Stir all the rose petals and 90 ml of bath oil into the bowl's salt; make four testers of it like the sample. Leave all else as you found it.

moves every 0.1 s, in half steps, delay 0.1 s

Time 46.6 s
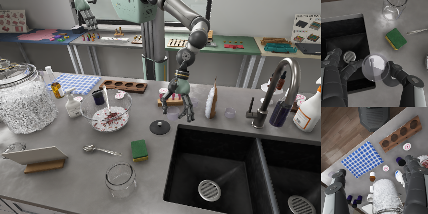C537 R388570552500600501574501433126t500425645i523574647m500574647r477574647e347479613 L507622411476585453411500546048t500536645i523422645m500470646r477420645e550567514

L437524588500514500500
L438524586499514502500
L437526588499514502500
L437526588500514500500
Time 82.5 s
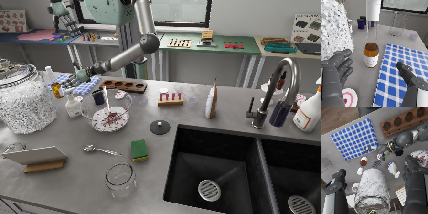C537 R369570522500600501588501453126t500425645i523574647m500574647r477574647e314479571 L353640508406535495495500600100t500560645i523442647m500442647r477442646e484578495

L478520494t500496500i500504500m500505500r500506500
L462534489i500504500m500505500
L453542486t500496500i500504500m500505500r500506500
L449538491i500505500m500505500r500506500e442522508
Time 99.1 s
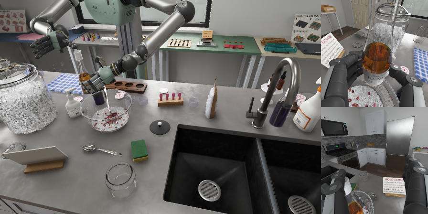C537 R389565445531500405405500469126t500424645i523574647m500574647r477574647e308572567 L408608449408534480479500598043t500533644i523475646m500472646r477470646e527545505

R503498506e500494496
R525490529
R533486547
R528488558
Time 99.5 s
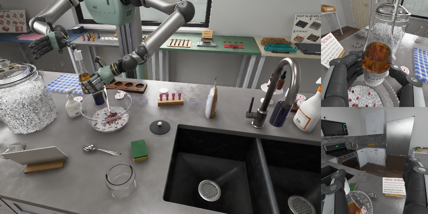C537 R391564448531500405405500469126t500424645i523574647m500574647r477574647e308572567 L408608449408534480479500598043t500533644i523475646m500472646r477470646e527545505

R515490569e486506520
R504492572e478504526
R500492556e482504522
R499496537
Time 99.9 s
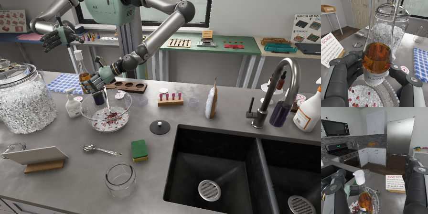C537 R394562462531500405405500469126t500424645i523574647m500574647r477574647e304574572 L408608449408534480479500598043t500533644i523475646m500472646r477470646e527545505

R499496518
Lt500471491i500517494m500519494
R501498503
hold
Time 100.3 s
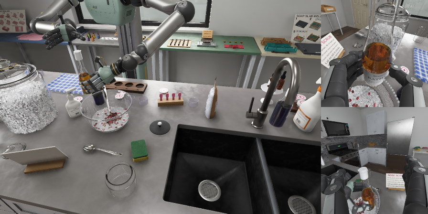C537 R394562464531500405405500469126t500424645i523574647m500574647r477574647e304574573 L408608449408534480479500598043t500533644i523475646m500472646r477470646e527545505

hold
hold
hold
hold
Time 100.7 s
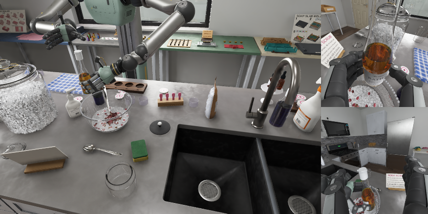C537 R394562464531500405405500469126t500424645i523574647m500574647r477574647e304574573 L408608449408534480479500598043t500533644i523476646m500473646r477471646e527545505

hold
hold
R502504501
R504512498
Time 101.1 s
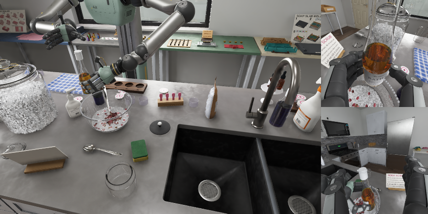C537 R394562464531500405405500469126t500424645i523574647m500574647r477574647e304575573 L408608449408534480479500598043t500533644i523476646m500473646r477471646e527545505

R508526491
R511536485
R513538482498498499500e520514489
R513536478e521510487
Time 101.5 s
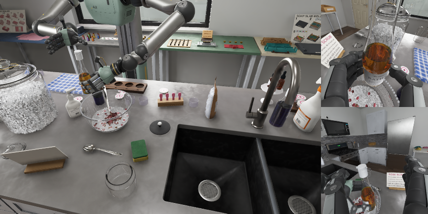C537 R396569461531500405405500469126t500424645i523574647m500574647r477574647e308578571 L408608449408534480479500598043t500533644i523476646m500473646r477471646e527545505

R509526473e522506483
R507516472
R498506476
R491500483
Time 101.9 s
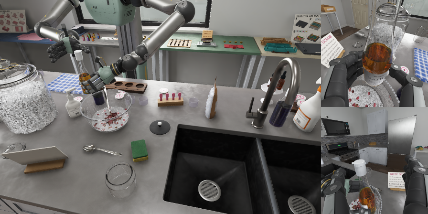C537 R399574454532500405405500468126t500424645i523574647m500574647r477574647e312579568 L408608449408534480479500598043t500533644i523476646m500473646r477471646e527545505

R487498490
R487496495
R488496497
R491496499
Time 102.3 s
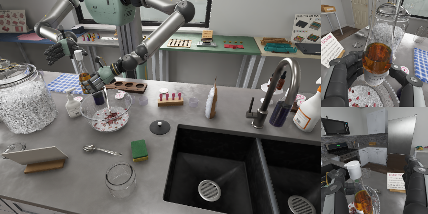C537 R396574451532500405405500468126t500424645i523574647m500574647r477574647e311578568 L408608449408534480479500598043t500533644i523476646m500473646r477471646e527545505

hold
hold
hold
hold
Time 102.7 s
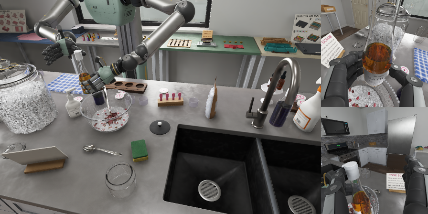C537 R396574451532500405405500468126t500424645i523574647m500574647r477574647e311578568 L408608449408534480479500598043t500533644i523476646m500473646r477471646e527545505

hold
hold
hold
hold
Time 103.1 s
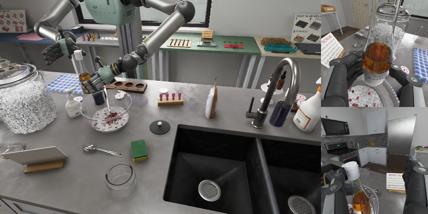C537 R396574451532500405405500468126t500424645i523574647m500574647r477574647e311578568 L408608449408534480479500598043t500533645i523476646m500473646r477471646e527545505

hold
R500494504
R498490503
R499486502
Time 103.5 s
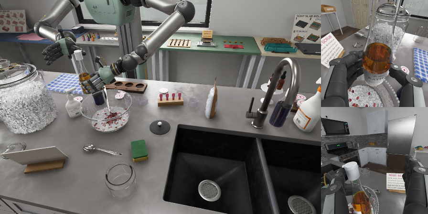C537 R396573451532500405405500468126t500424645i523574647m500574647r477574647e311578568 L408608449408534480479500598043t500533645i523476646m500473646r477471646e527545505

R499484502
R499484502
R498486503e497488494
R498490503
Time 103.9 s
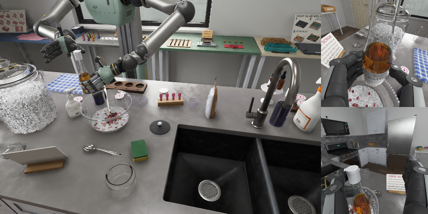C537 R396571451532500405405500468126t500424645i523574647m500574647r477574647e310576567 L408608449408534480479500598043t500533645i523476646m500473646r477471646e527545505

R498492503
hold
hold
hold
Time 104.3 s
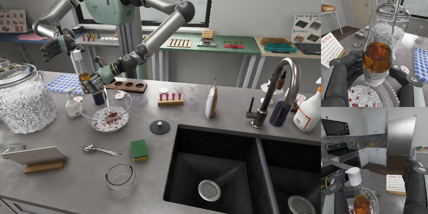C537 R395570451532500405405500468126t500424645i523574647m500574647r477574647e310576567 L408608449408534480479500598043t500533645i523476646m500473646r477471646e527545505

hold
hold
Rt500501501
hold
hold
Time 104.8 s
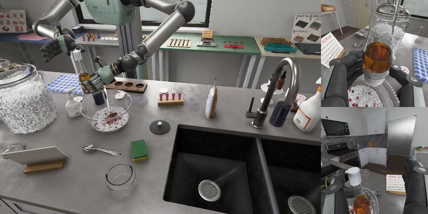C537 R395570451532500405405500468126t500423645i523574647m500574647r477574647e310576567 L408608449408534480479500598043t500533645i523476646m500473646r477471646e527545505

hold
Rt500502500
hold
Rt500502500
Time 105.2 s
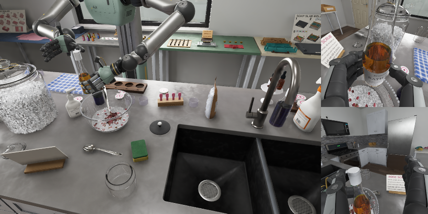C537 R395570451532500405405500468126t500425645i523574647m500574647r477574647e310576567 L408608449408534480479500598043t500533645i523476646m500473646r477471646e527545505

hold
hold
hold
hold
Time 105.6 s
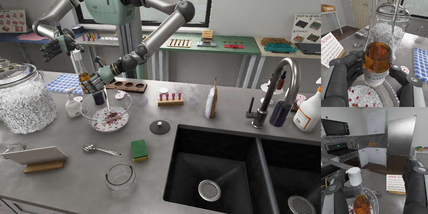C537 R395570451532500405405500468126t500425645i523574647m500574647r477574647e310576567 L408608449408535480479500598043t500533645i523476646m500473646r477471646e527545505

hold
hold
hold
Rt500499500
Ri500504499r500504499
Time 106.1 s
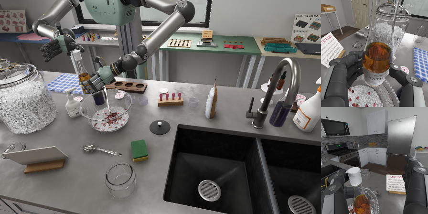C537 R395570451532500405405500468126t500424645i523574647m500574647r477574647e310576567 L408608449408535480479500598043t500533645i523476646m500473646r477471646e527545505

Ri500512494r500512494
Ri500518490r500518490
Ri500517490r500517490
Ri500513491r500513491
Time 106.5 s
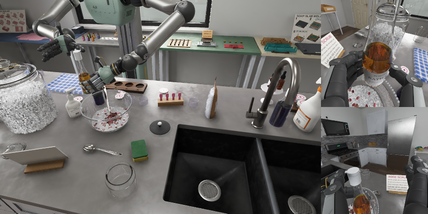C537 R395570451532500405405500468126t500423644i523590639m500574647r477590639e310576567 L408608449408534480479500598043t500533645i523476646m500473646r477471646e527545505

Ri500511492r500511492
Rt500502501i500509493r500509493
Ri500506496r500506496
Ri500503497r500503497
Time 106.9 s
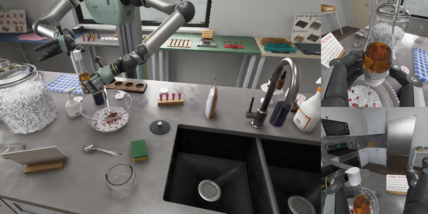C537 R395570451532500405405500468126t500423645i523601630m500574647r477601630e310576567 L408608449408534480479500598043t500533645i523476646m500473646r477471646e527545505

Ri500501499m500499500r500501499
R500498504t500501500m500496500
R501498505501498498500m500492500
R505500507502496497500m500490500
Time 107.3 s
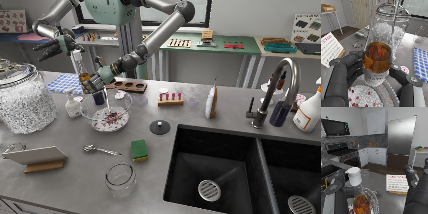C537 R396570451533500405405501467126t500424645i523603629m500569647r477603629e310576567 L408608449408534480479500598043t500533645i523476646m500473646r477471646e527545505

R507500511502494497500m500490499
R511500513502492497500m500490499
R511500513500492496500m500490500
R512502512501492494500m500489500
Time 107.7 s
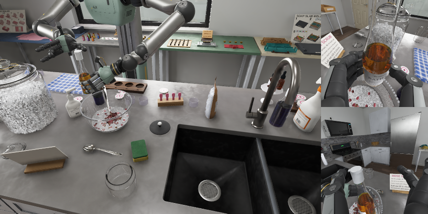C537 R398571452537500407407504463114t500425645i523603629m500556646r477603629e309576568 L408608449408534480479500598043t500533645i523476646m500473646r477471646e527545505

R511502509503490495500m500489500
R510502506502492497500m500488500
R509500505502492497500m500488500
R509502505502492497500t500501500m500493500
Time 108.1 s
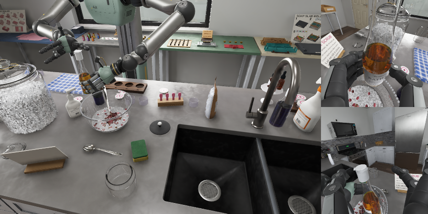C537 R401572453543501410410508457100t500425645i523603629m500543646r477603629e309576568 L408608449408534480479500598043t500533645i523476646m500473646r477471646e527545505

R507500504502492497500t500509502i500498502m500491499r500498502
R510502503503492495500t500501500i500500501m500499500r500500501
R510500503500492496500t500502499m500497500
R510500503500494496500t500503499
